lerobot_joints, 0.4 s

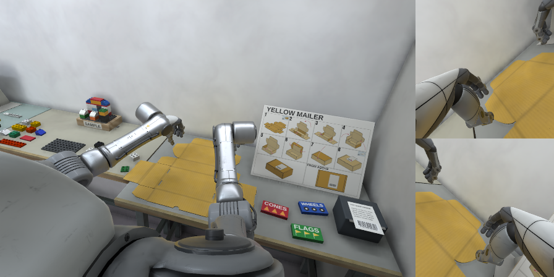R joints 49 5 -5 61 8 -55 5, 872 -147 884, 24 5 -97, 95 21 24, 40, tips 14 23 134, 25 79 135, 6 79 136, -11 79 131. L joints 51 9 -21 59 13 -53 20, 877 110 885, 24 -5 -97, -95 20 -24, 41, tips 14 -22 134, 25 -80 135, 6 -80 135, -11 -80 131. Torso joints 732. Base. Camera 4 -243 1437, 84 20 -50, 26 -96 6
{"right_j1.pos": 48.8, "right_j2.pos": 4.5, "right_j3.pos": -4.8, "right_j4.pos": 61.1, "right_j5.pos": 8.4, "right_j6.pos": -55.5, "right_j7.pos": 5.2, "right_grip.pos": 39, "right_thumb_x.pos": 14.0, "right_thumb_y.pos": 22.7, "right_thumb_z.pos": 134.4, "right_index_x.pos": 24.8, "right_index_y.pos": 78.6, "right_index_z.pos": 135.3, "right_middle_x.pos": 6.4, "right_middle_y.pos": 79.0, "right_middle_z.pos": 135.8, "right_ring_x.pos": -11.2, "right_ring_y.pos": 79.4, "right_ring_z.pos": 131.4, "left_j1.pos": 51.0, "left_j2.pos": 9.2, "left_j3.pos": -20.7, "left_j4.pos": 58.9, "left_j5.pos": 12.5, "left_j6.pos": -52.5, "left_j7.pos": 19.5, "left_grip.pos": 40, "left_thumb_x.pos": 13.9, "left_thumb_y.pos": -22.0, "left_thumb_z.pos": 134.0, "left_index_x.pos": 24.7, "left_index_y.pos": -79.8, "left_index_z.pos": 135.4, "left_middle_x.pos": 6.4, "left_middle_y.pos": -79.5, "left_middle_z.pos": 135.2, "left_ring_x.pos": -11.2, "left_ring_y.pos": -80.4, "left_ring_z.pos": 131.3, "t1.pos": 732.0, "forward.pos": 0.0, "left.pos": 0.0, "turn_left.pos": 0.0}

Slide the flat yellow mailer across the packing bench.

{"right_j1.pos": 47.4, "right_j2.pos": 6.7, "right_j3.pos": -10.4, "right_j4.pos": 59.3, "right_j5.pos": 10.1, "right_j6.pos": -51.6, "right_j7.pos": 9.5, "right_grip.pos": 39, "right_thumb_x.pos": 14.4, "right_thumb_y.pos": 22.6, "right_thumb_z.pos": 134.4, "right_index_x.pos": 24.7, "right_index_y.pos": 78.7, "right_index_z.pos": 135.8, "right_middle_x.pos": 6.4, "right_middle_y.pos": 79.1, "right_middle_z.pos": 135.8, "right_ring_x.pos": -11.3, "right_ring_y.pos": 79.3, "right_ring_z.pos": 131.4, "left_j1.pos": 49.6, "left_j2.pos": 8.0, "left_j3.pos": -21.7, "left_j4.pos": 53.8, "left_j5.pos": 11.9, "left_j6.pos": -46.3, "left_j7.pos": 19.2, "left_grip.pos": 40, "left_thumb_x.pos": 13.6, "left_thumb_y.pos": -22.3, "left_thumb_z.pos": 134.0, "left_index_x.pos": 24.7, "left_index_y.pos": -80.0, "left_index_z.pos": 134.8, "left_middle_x.pos": 6.4, "left_middle_y.pos": -79.1, "left_middle_z.pos": 135.3, "left_ring_x.pos": -11.2, "left_ring_y.pos": -79.9, "left_ring_z.pos": 131.3, "t1.pos": 732.9, "forward.pos": 0.1, "left.pos": -0.1, "turn_left.pos": 0.0}
